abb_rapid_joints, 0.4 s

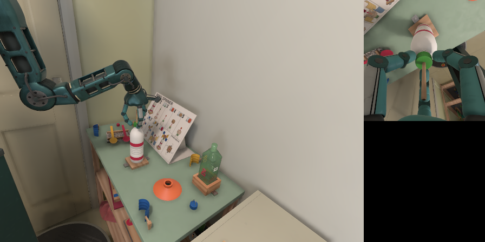R joints 53 3 112 25 -84 144, 331 -261 220, -1 0 -100, -98 22 0, 32, tips 0 -25 152, 21 12 152, -20 12 152. Torso joints 836. Base. Camera -305 -602 587, 88 19 -43, 26 -96 11
MoveAbsJ [53.3,3.3,111.9,24.6,-83.5,143.6], vmax, fine, tool0;
g_MoveTo 32.3;
Set_thumb [0.0,-25.1,151.7];
Set_index [21.4,12.4,151.6];
Set_middle [-20.4,11.8,151.9];
Set_torso [836.3];
Set_base [0.0,0.0,0.0];

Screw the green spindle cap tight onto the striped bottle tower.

MoveAbsJ [57.3,11.5,101.2,42.3,-107.8,104.6], vmax, fine, tool0;
g_MoveTo 37.3;
Set_thumb [0.0,-27.4,152.6];
Set_index [23.1,13.6,152.0];
Set_middle [-23.7,13.8,151.7];
Set_base [0.1,0.0,0.0];
